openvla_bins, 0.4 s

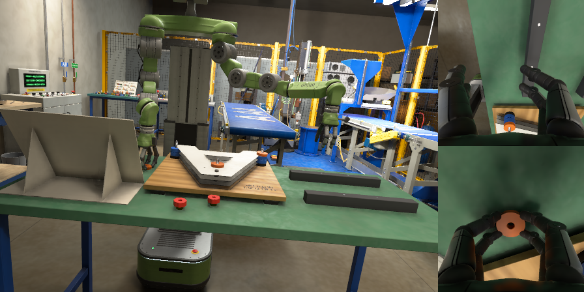R -325 87 1289, -9 97 21, 44 -16 88, 29, tips 19 -23 145, 18 22 145, -18 23 145, -18 -24 145. L 497 -8 1353, -9 97 21, -3 21 -98, 91, tips 19 23 146, 18 -84 143, -18 -84 142, -18 23 146. Base. Camera 402, 8 -97 -21

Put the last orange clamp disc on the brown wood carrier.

130 117 126 128 128 128 27 128 128 128 128 128 128 128 129 128 128 128 128 128 128 128 128 128 128 183 128 128 128 128 128 128 128 128 128 128 128 128 128 128 128
